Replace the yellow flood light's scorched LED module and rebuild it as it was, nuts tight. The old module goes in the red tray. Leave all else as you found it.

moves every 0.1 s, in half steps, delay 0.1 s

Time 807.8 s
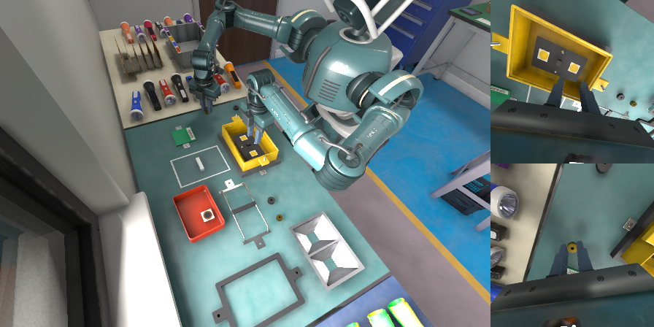C553 R471661437500600500591500458018e488599509 L517650386500600500562500421030e558604324

R566438450500472500500 L521500433500464500500
R579466438500464500500 L521500433498464499500
R586488432501462498500 L521500433498462499500
R590498432501462498500e491486427 L520500434500462500500
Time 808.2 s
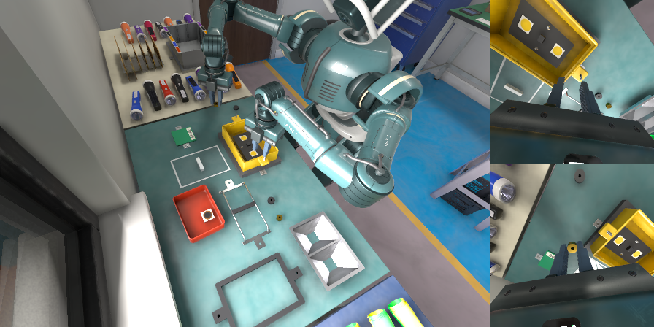C553 R484647427499600500597500476018e487592501 L521650371500600500581500441030e570605315

R591500430500464500500e494486420 L522500435500464500500
R589502430498466499500e498490417 L523500433500464500500
R588506431498466499500e502494412 L521500433500462500500
R584516436500468500500e507500412 L521500433500462500500
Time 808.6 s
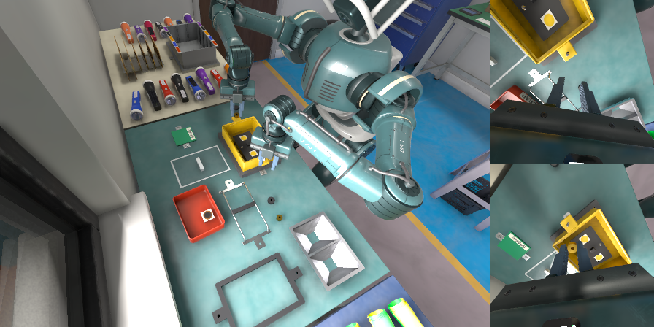C553 R503647412500600500600500503018e485589484 L526650357500600500594500466030e582605308

R577530441500472500500e509510416 L521500433500462500500
R549542462498480499500 L521502433500464500500
R521544484498490499500 L520504434498464499500
R505530498 L520508434498462499500
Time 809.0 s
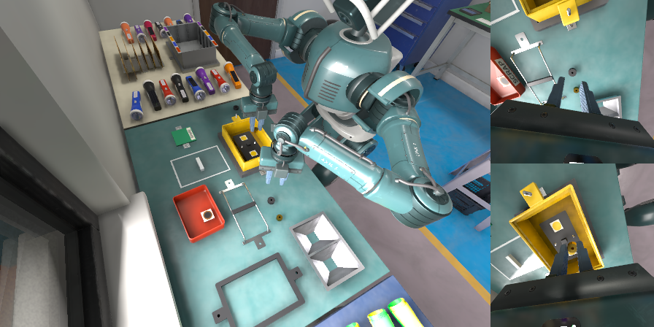C553 R519653400500600500597500523018e487591467 L530650342500600500600500494030e595606305

R500510500 L521520437500464500500
L520546445500470500500
L514566458500478500500
L507566477500488500500
